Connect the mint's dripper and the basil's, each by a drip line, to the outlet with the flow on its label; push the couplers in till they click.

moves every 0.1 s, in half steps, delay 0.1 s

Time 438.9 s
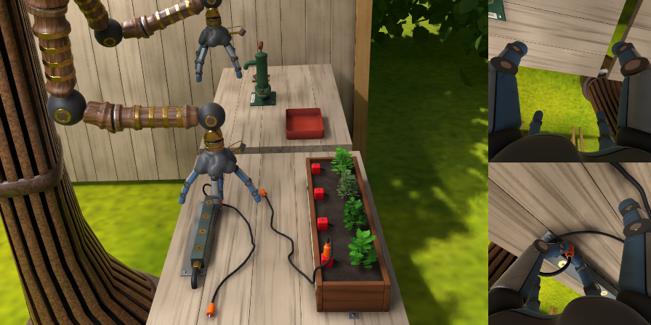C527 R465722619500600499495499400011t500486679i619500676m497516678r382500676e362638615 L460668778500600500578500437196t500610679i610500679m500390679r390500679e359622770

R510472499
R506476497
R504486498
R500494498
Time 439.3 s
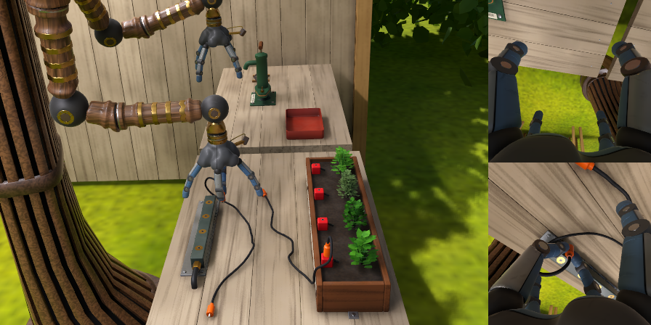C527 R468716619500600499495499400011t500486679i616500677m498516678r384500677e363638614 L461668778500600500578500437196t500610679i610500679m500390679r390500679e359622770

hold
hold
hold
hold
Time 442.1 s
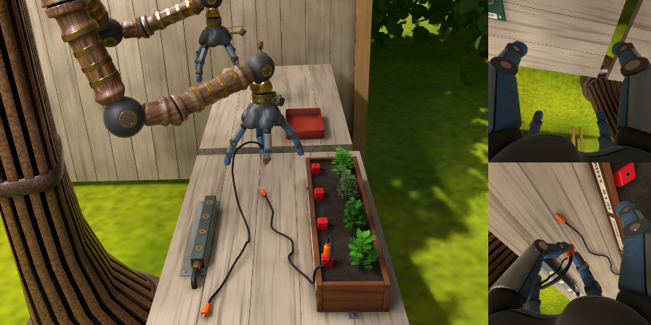C527 R506690631499600498525498403011t500486679i615500677m501517678r384500677e419631581 L461668778500600500578500437196t500610679i610500679m500390679r390500679e359622770

R599452527502472500500e624434491
R599452529502474500500e617430504
R597460532504476500500e606428517
R595484530504480498500m499472481e595430532
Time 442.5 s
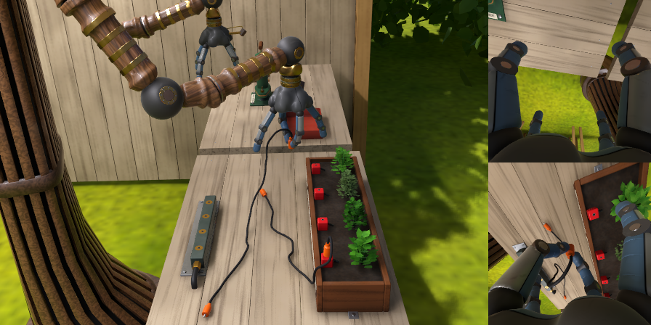C527 R528680637498600498544499410011t500486678i615500677m501517678r384500677e445616581 L461668778500600500578500437196t500610679i610500679m500390679r390500679e359622770

R583516525502488498500e574440540
R547550514e541466536
R518566504
R502558500
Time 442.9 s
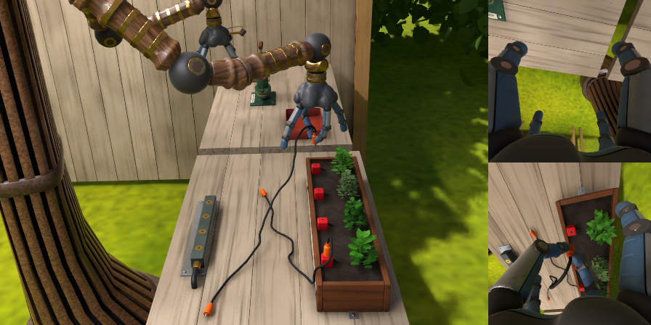C527 R543687642497600498551500414011t500486678i615500677m500517678r384500677e455608588 L461668778500600500578500437196t500610679i610500679m500390679r390500679e359622770

R498538498
R498518496
hold
hold
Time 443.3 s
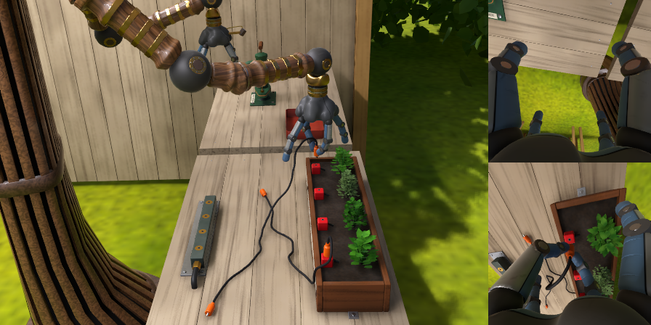C527 R543694642498600499551500414011t500486678i615500677m500517678r384500677e455608590 L460668778500600500578500437196t500610679i610500679m500390679r390500679e359622770

hold
hold
R496510498500498500500
R494520501
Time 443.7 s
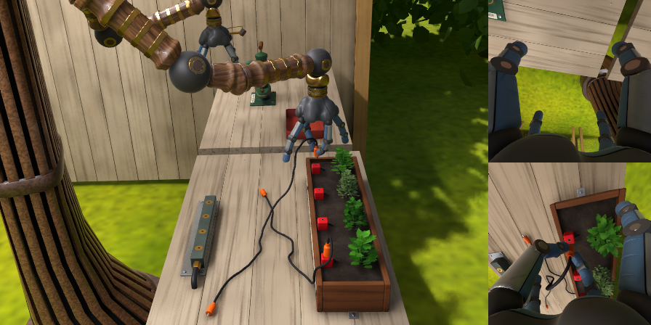C527 R543694642499600499551500414011t500486678i615500677m500517678r384500677e454609590 L461668778500600500578500437196t500610679i610500679m500390679r390500679e359622770

R494522501
R498516498500500498500
R498512498
R498508498
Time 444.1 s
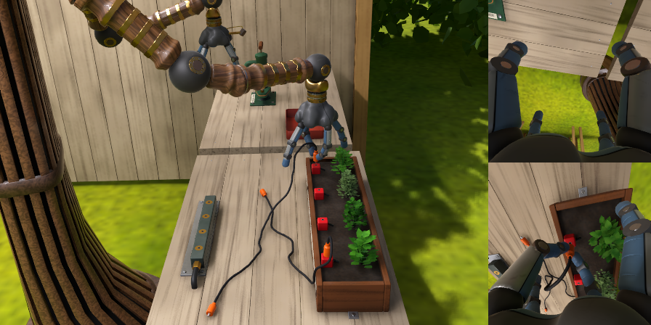C527 R543699642499600499551500414011t500486678i615500677m500517678r384500677e454609591 L461668778500600500578500437196t500610679i610500679m500390679r390500679e359622770

R498508498
R498510498m501472481
R496512496
R496514496
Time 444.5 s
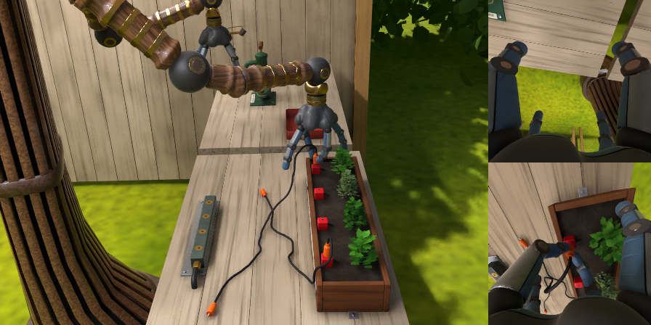C527 R543701642499600499552499414011t500486678i615500677m500517678r384500677e454609592 L460668778500600500578500437196t500610679i610500679m500390679r390500679e359622770

R496514496
hold
hold
R496514496t500528480i502500499m501459469r498500499
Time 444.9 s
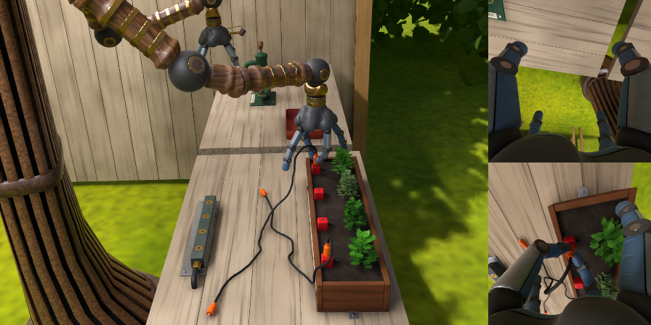C527 R543701642499600499552499414011t500486678i615500677m500517678r384500677e454609592 L460668778500600500578500437196t500610679i610500679m500390679r390500679e359622770

R494516497t500536471m501450455r499500499
R492522495i501500500m501449454
R492528495m500449453r501500500
R490532495t500536471i499500501
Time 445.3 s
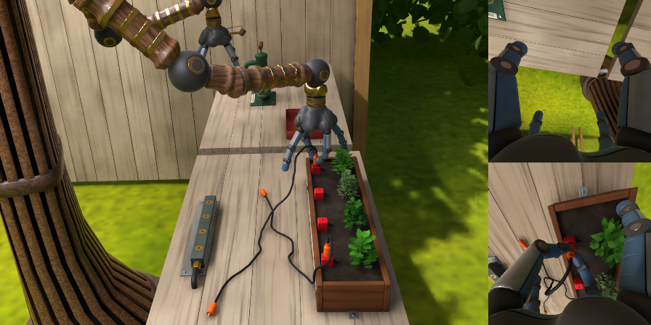C527 R542703642499600499552499414010t500487677i617500676m501517678r383500676e454609592 L460668778500600500578500437196t500610679i610500679m500390679r390500679e359622770

R490530495
R490530495
hold
hold
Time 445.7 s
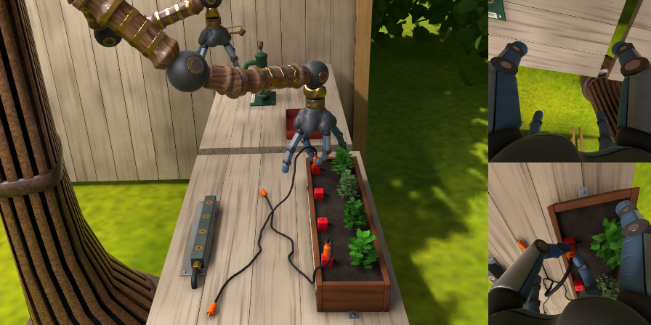C527 R542703642500600499552499414010t500488677i616500677m501517677r384500676e454609593 L460668778500600500578500437196t500610679i610500679m500390679r390500679e359622770

R496516496
R500504498
R500498498
R500494498
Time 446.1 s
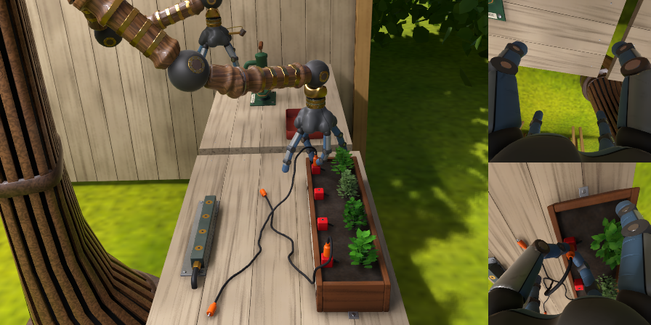C527 R542703642499600498552499414010t500487677i616500677m501517678r384500676e454609593 L461668778500600500578500437196t500610679i610500679m500390679r390500679e359622770

R500492498
hold
hold
hold
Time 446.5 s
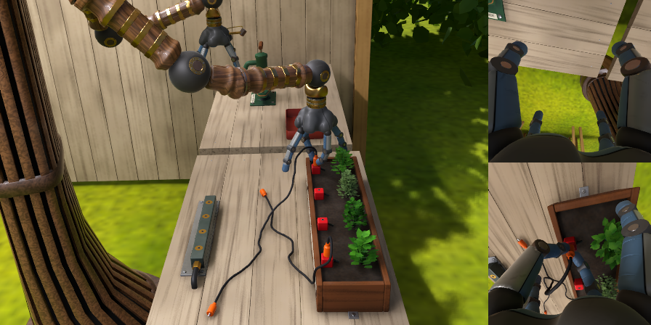C527 R542703642499600499552499414010t500487678i616500677m501517678r384500676e454609593 L461668778500600500578500437196t500610679i610500679m500390679r390500679e359622770

R500496498t500529479m499459467
R500500498t500510494m500484491
Rt500499500m500500501
Rt500499500m500501500
Rt500499499m500502499
Rt500499499m500502499
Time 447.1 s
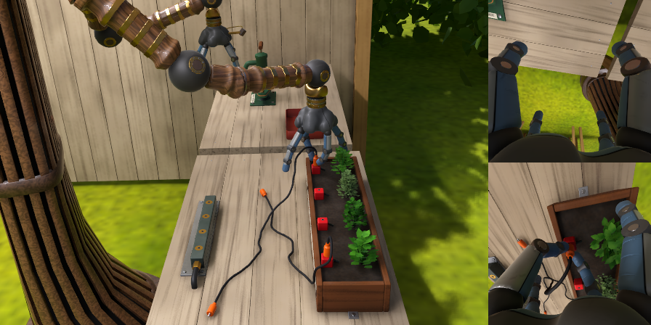C527 R543702642499600499552499414015t500484679i616500677m501518679r384500676e454609593 L460668778500600500578500437196t500610679i610500679m500390679r390500679e359622770

Rt500494500i507500497m500506500r493500497
Rt500491500i517500491m500507500r482500490
Rt500492501i520500488m499505501r480500488
Rt500497501i520500486m499502501r481500487
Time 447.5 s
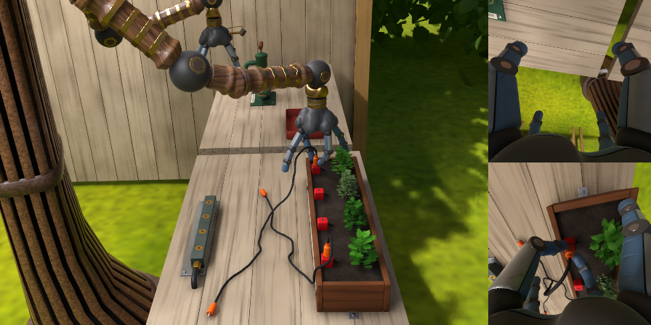C527 R543703642499600499552499414028t500477678i627500672m501524678r373500671e454609593 L461668778500600500578500437196t500610679i610500679m500390679r390500679e359622770

Rr486500490
Ri509500492r490500493
Ri505500496
Ri504500497
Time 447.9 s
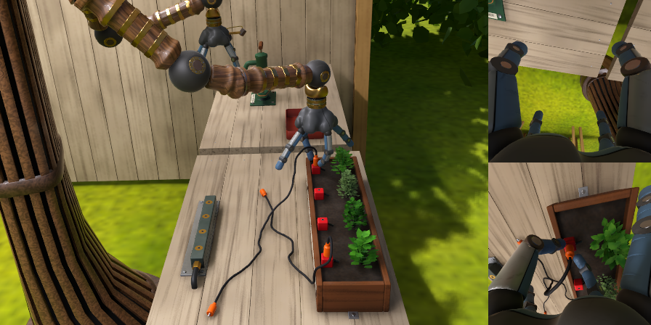C527 R543703642499600499552499414030t500476679i643500660m500525679r355500658e454609593 L461668778500600500578500437196t500610679i610500679m500390679r390500679e359622770

R498492498
R498470498e509490491
R498446498r500500499
R498422496
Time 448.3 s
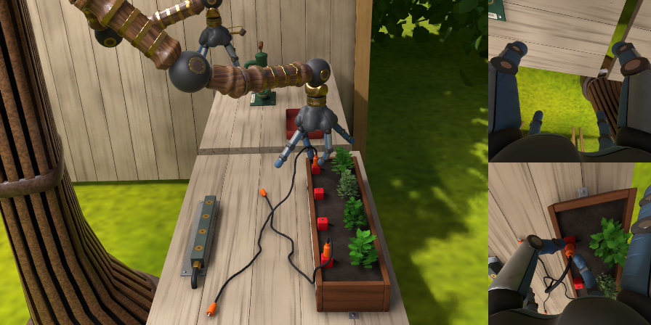C527 R543698642499600499552499414030t500476679i646500657m500525679r354500658e454609590 L461668778500600500578500437196t500610679i610500679m500390679r390500679e359622770

R493406493r499500499
R486398475r497500497
R472408454500502502500r497500497e490504457
R457442425500512502500r495500496e467520447
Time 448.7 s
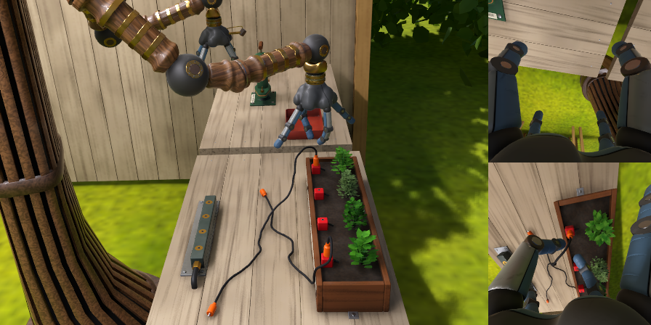C527 R541678639500600499551499414030t500476679i646500657m500525679r358500661e451611581 L461668778500600500578500437196t500610679i610500679m500390679r390500679e359622770

R445476402500524502500r497500497e443538449
R438498395500532502500e432544458
R438506395500538502500r496500496e427544468
R438508395498544502500r497500497e426542478
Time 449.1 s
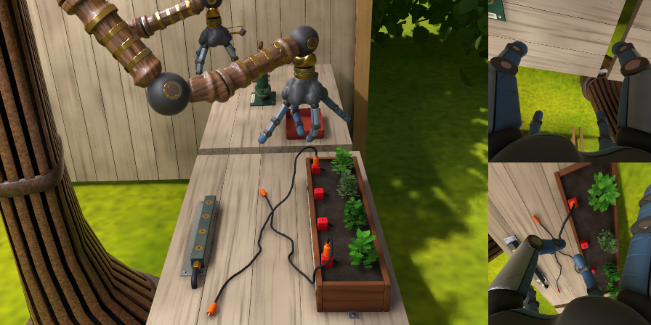C527 R528673615500600500530500405030t500476679i646500657m500525679r359500662e434621571 L461668778500600500578500437196t500610679i610500679m500390679r390500679e359622770

R438508395498550502500r497500497e425540487
R438508395498554502500
R436508395498556502500r497500497
R437508395498556502500r497500497
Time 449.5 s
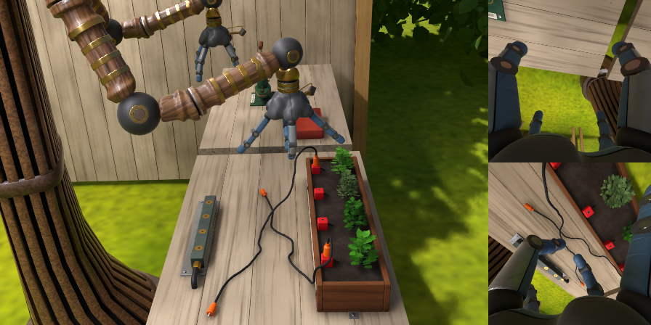C527 R516674595500600501495501400030t500476679i646500657m500525679r360500663e416631570 L461668778500600500578500437196t500610679i610500679m500390679r390500679e359622770

R438508395498558502500r497500497
R438508395498562502500r497500497
R438508395498562500500
R438508395498562500500r495500496
